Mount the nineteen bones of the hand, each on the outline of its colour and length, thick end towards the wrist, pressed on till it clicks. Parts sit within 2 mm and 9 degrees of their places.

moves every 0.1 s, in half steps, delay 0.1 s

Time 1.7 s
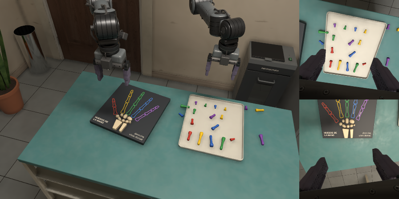C545 R473649418500600500596500472094e454614504 L580666445500600500596500472094e567627533

hold
B497500494
B488501480
B477503463
B469505449
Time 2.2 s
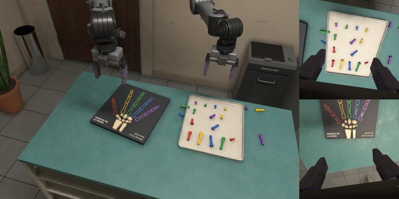C545 R469649422500600500595500468094e454614508 L577666445500600500595500468094e568627533

B465506441
B465506441
B469505449
B478503464
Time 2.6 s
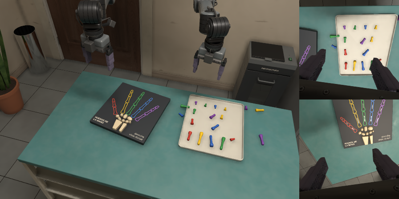C545 R456649445500600500588500452094e455614530 L566666448500600500588500452094e572627536

B490501482
hold
hold
hold
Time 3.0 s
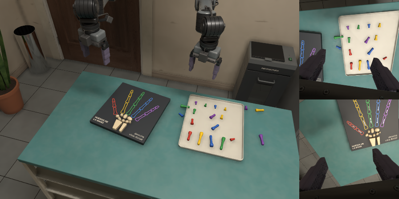C545 R452649451500600500585500448094e457614540 L562666449500600500585500448094e574627537

hold
hold
R496500501 L499508496500500500460
R490500505500502500500 L497518490500498500460
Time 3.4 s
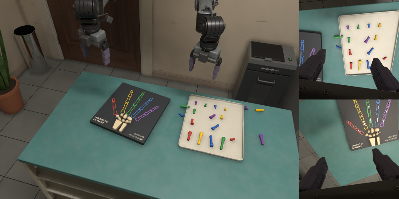C545 R453649451500600500585500448094e457614539 L562667449500600500585500448094e574627537

R471500509500506500500 L491532476500496500460
R452500517500512500500 L485542457500494500500
R430500524500516500500 L478548435500490500460
R411500531500520500500 L473548421500488500461
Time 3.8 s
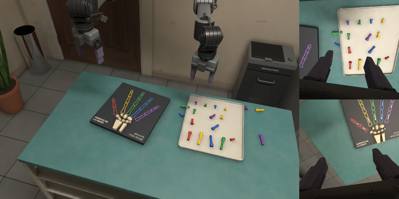C545 R444649454500600500582500442094e455615541 L560674441500600500587500451058e571628532

R402500534500522500500 L471540412498488499500
R396500536500524500500 L471532407498486499500
R396500538500524500500 L473518408500486500500
R396500536502524501500 L473504414500488500500
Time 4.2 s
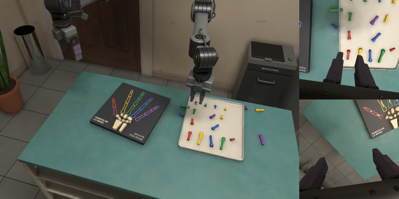C545 R422649461500600500570500429094e448617545 L554683422500600501592500460026e566628513

R397500534502522501500 L477500431498490499500
R396500536500522500500 L484500450497492501500
R400500537499522502500 L491500471
R408500534499522502500 L496500486500498500500
